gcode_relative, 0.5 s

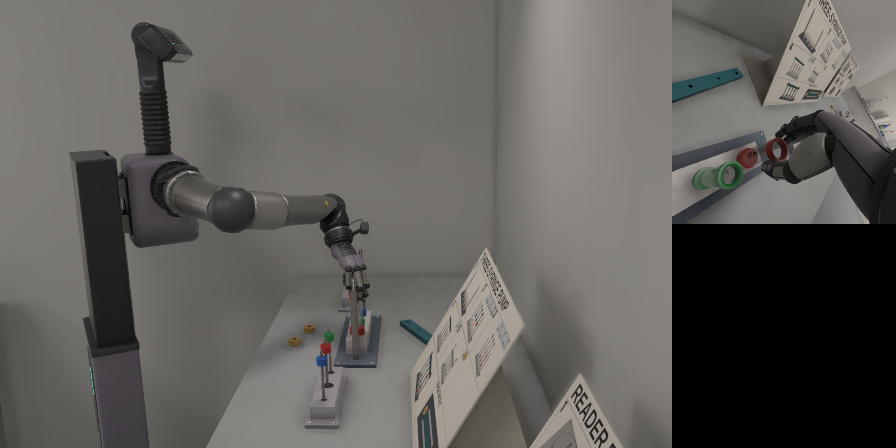R 379 -407 133, 0 0 -100, -1 -100 0, 33, tips 12 17 104, 20 62 106, 5 62 105, -8 34 55. Base. Camera -221 -1709 604, 39 90 -21, 91 -40 -4

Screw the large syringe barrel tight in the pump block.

G91 G1 X0.0 Y-0.3 Z-0.6 A0.2 B-0.5 C34.7 S33.0
